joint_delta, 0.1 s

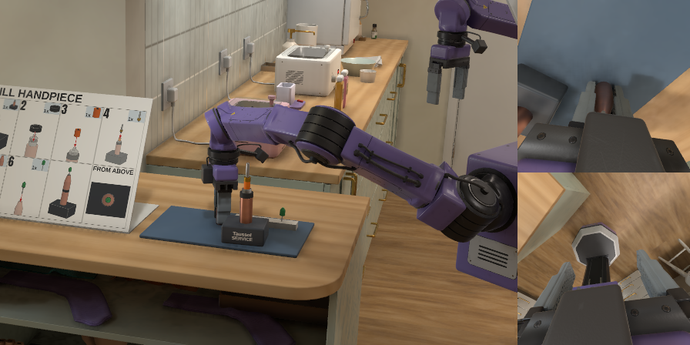R joints 155 36 63 96 96 128 -173, 397 -149 266, 0 0 -100, 0 -100 0, 94. L joints 129 41 37 71 -27 -94 98, 592 378 27, 0 0 -100, 85 -53 0, 26. Torso joints 606. Base. Camera -739 1568 676, 68 -67 -29, -69 -72 4

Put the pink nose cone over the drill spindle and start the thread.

R501501500501500500500500 L518492497490523474515490 B500500500
